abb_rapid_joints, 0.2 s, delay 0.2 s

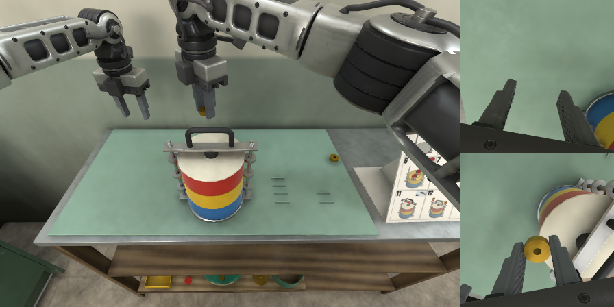R joints 95 -6 -84 51 -90 98 -72, 514 57 257, 0 -1 -100, -78 -63 0, 29. L joints 93 30 -96 54 -85 88 13, 590 262 194, 0 0 -100, -17 -98 0, 50. Torso joints 464. Base. Head 0 46. Camera 120 0 518, 69 0 -72, 0 -100 0
T_ROB_R: MoveAbsJ [95.3,-5.9,-83.8,51.1,-89.9,97.8,-71.9], vmax, fine, tool0;
T_ROB_R: g_MoveTo 28.9;
T_ROB_L: MoveAbsJ [93.3,30.4,-96.4,53.7,-85.1,87.9,13.0], vmax, fine, tool0;
T_ROB_L: g_MoveTo 50.3;
Set_torso [464.3];
Set_base [0.0,0.0,0.0];
Set_head [-0.1,46.0];

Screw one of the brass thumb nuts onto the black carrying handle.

T_ROB_R: MoveAbsJ [98.5,-11.0,-81.8,51.6,-87.8,100.4,-84.1], vmax, fine, tool0;
T_ROB_R: g_MoveTo 1.0;
Set_base [0.0,0.1,0.0];
